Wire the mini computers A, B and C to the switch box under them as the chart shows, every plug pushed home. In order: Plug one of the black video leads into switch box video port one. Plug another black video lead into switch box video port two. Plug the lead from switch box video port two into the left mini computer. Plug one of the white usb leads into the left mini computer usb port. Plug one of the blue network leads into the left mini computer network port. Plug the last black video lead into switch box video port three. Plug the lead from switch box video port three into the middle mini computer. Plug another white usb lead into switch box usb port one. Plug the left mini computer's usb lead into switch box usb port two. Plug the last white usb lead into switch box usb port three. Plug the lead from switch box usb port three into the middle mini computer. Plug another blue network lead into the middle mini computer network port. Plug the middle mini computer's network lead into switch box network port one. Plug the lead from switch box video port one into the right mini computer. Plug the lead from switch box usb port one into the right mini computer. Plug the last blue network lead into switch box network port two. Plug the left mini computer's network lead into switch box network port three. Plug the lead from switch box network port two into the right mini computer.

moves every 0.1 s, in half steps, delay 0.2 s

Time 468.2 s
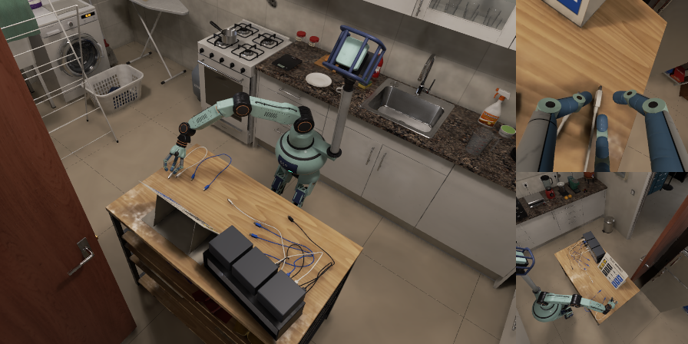C547 R403892609465575444417502556035t500475647i522513646m478513646e500801649

Rt500507498i492495497m509495497
R500500500t500495502i505503503m494503503
Rt500495502i505503503
Rm494503503
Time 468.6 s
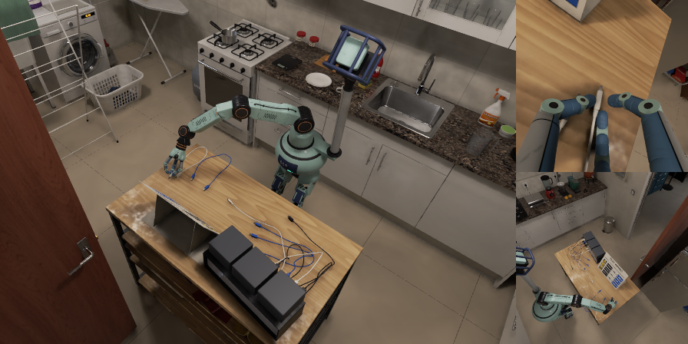C547 R402896609465575444417502556020t500481645i516509644m485509644e499804649

R500504500i502501501m495503502
R500508500m494503502
R500508500m493503502
R500508500m492504503
